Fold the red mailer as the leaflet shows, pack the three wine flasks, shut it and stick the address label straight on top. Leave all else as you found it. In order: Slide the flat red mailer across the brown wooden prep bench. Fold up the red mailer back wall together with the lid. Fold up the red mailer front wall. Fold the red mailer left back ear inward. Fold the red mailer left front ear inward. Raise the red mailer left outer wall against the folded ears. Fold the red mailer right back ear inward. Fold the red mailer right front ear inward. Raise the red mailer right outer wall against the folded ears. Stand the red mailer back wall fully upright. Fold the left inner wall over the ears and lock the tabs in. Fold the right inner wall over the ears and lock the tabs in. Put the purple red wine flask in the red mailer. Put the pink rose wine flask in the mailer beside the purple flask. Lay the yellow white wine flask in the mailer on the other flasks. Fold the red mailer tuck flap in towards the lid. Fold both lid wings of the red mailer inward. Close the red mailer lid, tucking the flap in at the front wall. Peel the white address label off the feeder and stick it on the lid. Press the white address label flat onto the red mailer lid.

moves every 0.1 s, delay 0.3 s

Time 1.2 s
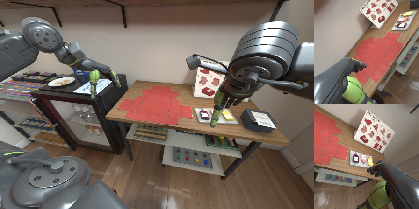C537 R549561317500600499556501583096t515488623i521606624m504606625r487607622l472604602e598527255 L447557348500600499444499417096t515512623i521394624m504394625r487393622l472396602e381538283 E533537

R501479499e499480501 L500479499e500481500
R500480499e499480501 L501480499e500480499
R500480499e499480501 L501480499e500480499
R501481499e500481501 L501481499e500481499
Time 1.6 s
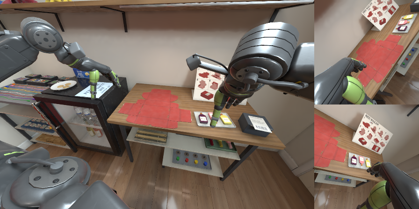C537 R549561317500600499556501583096t515488623i521606624m504606625r487607622l472604602e598527255 L447557348500600499444499417096t515512623i521394624m504394625r487393622l472396602e381538283 E533537

R501485499e501483501 L501484499e499481498
R501491499e501489501 L501490499e499487497
hold
R500500498
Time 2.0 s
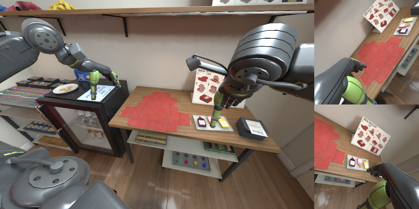C537 R549562317500600499556501583096t515488623i521606624m504606625r487607622l472604602e598528255 L447558348500600499444499417096t515512623i521394624m504394625r487393622l472396602e381539283 E533537

L500498498
R500498498
hold
B501502501
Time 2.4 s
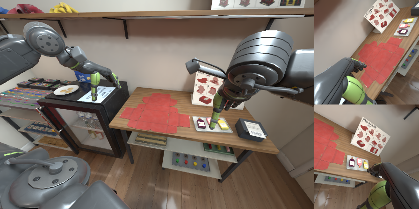C537 R549563317500600499556501583096t515488623i521606624m504606625r487607622l472604602e598528255 L447559348500600499444499417096t515512623i521394624m504394625r487393622l472396602e381538282 E533537

B506509505
B513520510
B519532516
B524541520
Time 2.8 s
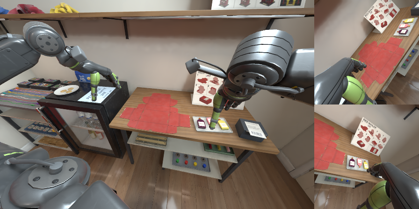C537 R549563317500600499556501583096t515488623i521606624m504606625r487607622l472604602e597528256 L447558349499600500444499417096t515512623i521394624m504394625r487393622l472396602e380539284 E533537

B528547524
B531551526
B532552526
B530550525
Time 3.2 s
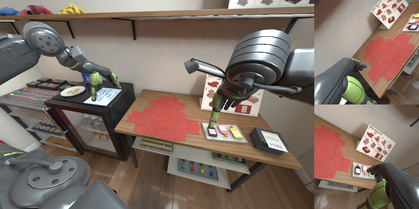C537 R548563317500600499556501583096t515488623i521606624m504606625r487607622l472604602e597528255 L447559349500600499444499417096t515512623i521394624m504394625r487393622l472396602e381539283 E533537

B527546524
B524540521
B519532516
B513522511
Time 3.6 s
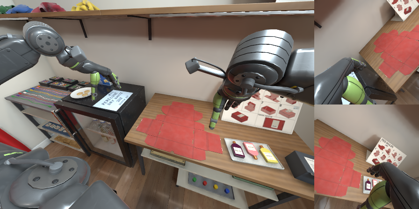C537 R549563316500600499556501583096t515488623i521606624m504606625r487607622l472604602e598528253 L447559348500600499444499417096t515512623i521394624m504394625r487393622l472396602e381538281 E533537

B506510505
hold
hold
hold
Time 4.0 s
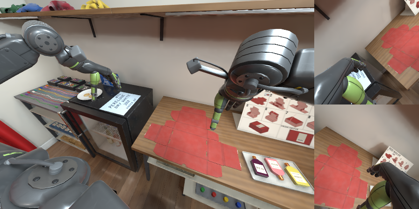C537 R550563316500600499556501583096t515488623i521606624m504606625r487607622l472604602e600528252 L448559347500600499444499417096t515512623i521394624m504394625r487393622l472396602e382538280 E533537

hold
hold
hold
hold
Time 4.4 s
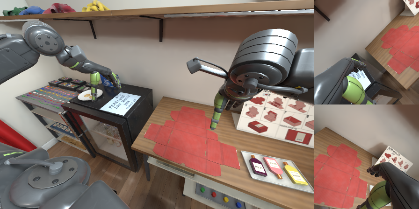C537 R549563317500600499556501583096t515488623i521606624m504606625r487607622l472604602e598528256 L447558349499600499444499417096t515512623i521394624m504394625r487393622l472396602e381538283 E533537

hold
hold
hold
E488505
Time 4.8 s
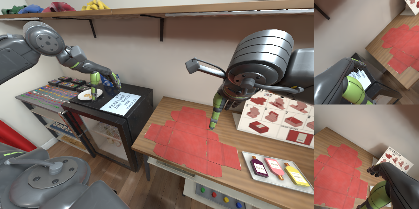C537 R549563317500600499556501583096t515488623i521606624m504606625r487607622l472604602e598528254 L447559348500600499444499417096t515512623i521394624m504394625r487393622l472396602e381538282 E533537

E462515
E429529
E404539
E396542
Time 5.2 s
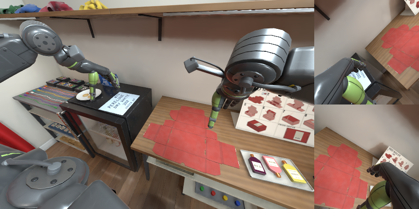C538 R544562320500600499551501586096t515488623i521606624m504606625r487607622l472604602e597528260 L441558346500600499449499414096t515512623i521394624m504394625r487393622l472396602e378538276 E530538

E409537
E439525
hold
hold
